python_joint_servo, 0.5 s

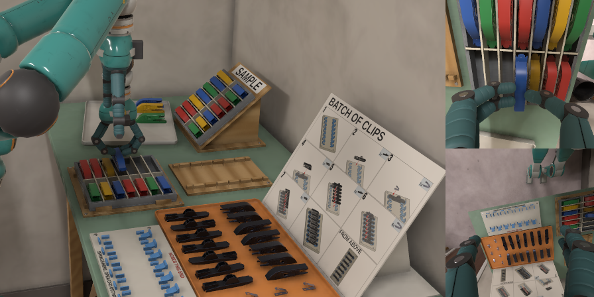R joints 130 88 -62 114 124 -112 -26, 382 -255 1112, 0 0 -100, 0 100 0, 126, tips 0 -75 146, 12 74 147, -12 74 147. L joints 127 67 -99 125 -82 70 -91, 410 136 859, 0 0 -100, -99 -13 0, 12, tips 0 16 131, 12 -14 131, -12 -14 131. Torso joints 389. Base. Camera 313 -1398 1545, 21 89 -40, 98 -20 5
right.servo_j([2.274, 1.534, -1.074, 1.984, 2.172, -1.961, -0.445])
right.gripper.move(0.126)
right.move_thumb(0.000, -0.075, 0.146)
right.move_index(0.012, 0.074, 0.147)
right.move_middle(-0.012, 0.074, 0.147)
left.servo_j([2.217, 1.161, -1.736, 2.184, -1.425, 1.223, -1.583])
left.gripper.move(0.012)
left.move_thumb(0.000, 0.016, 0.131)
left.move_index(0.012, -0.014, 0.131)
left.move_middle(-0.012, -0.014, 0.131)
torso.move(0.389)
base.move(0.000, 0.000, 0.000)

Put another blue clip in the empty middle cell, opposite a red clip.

left.servo_j([2.178, 1.147, -1.749, 2.178, -1.462, 1.198, -1.576])
left.gripper.move(0.000)
left.move_thumb(0.000, -0.003, 0.117)
left.move_index(0.012, 0.001, 0.122)
left.move_middle(-0.012, 0.001, 0.122)
